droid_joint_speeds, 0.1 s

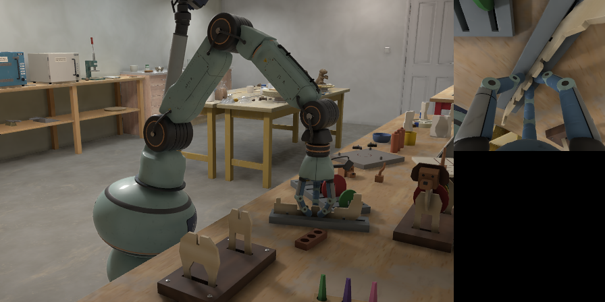R joints 33 21 100 8 49 62, 396 -265 37, 0 0 -100, -17 -99 0, 17, tips 0 -17 146, 15 9 147, -14 8 147. Torso joints 159. Base. Camera 254 -1340 452, -8 97 -23, 100 8 0

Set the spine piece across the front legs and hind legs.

[0.00, 0.00, 0.00, 0.00, 0.00, 0.00, 0.94, 0.000, 0.015, 0.000, -0.014, -0.008, 0.000, 0.014, -0.012, 0.000, 0.000, 0.000, 0.000, 0.00]
